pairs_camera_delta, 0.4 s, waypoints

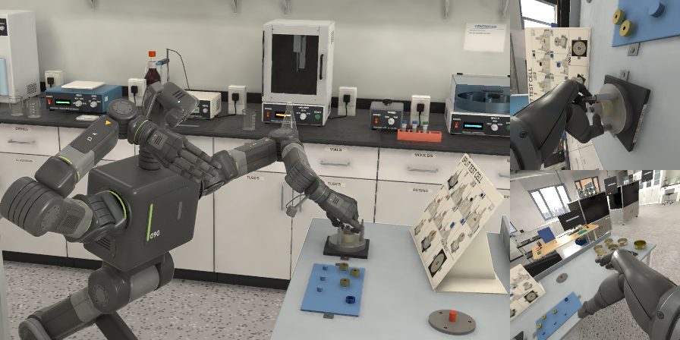R -107 -14 1569, 78 50 38, 35 16 -93, 96, tips 15 -12 123, 21 106 124, 4 106 125, -13 107 122, -28 104 102. L 274 176 2047, 37 63 68, -77 -20 61, 11, tips 17 -29 106, 17 -65 109, 7 -44 65, -10 -42 58, -22 -41 52. Base. Camera 819, 1 -96 -29

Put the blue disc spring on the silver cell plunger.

R: position x=+0 y=+0 z=+0 | L: position x=+1 y=-44 z=-15 rotation rx=+0.0 ry=+0.0 rz=-0.1 grip=+4 thumb thumb_x=+0 thumb_y=+2 thumb_z=+0 index index_x=+0 index_y=-3 index_z=-1 middle middle_x=+0 middle_y=+1 middle_z=+4 ring ring_x=+0 ring_y=+1 ring_z=+3 little little_x=+0 little_y=+0 little_z=+2
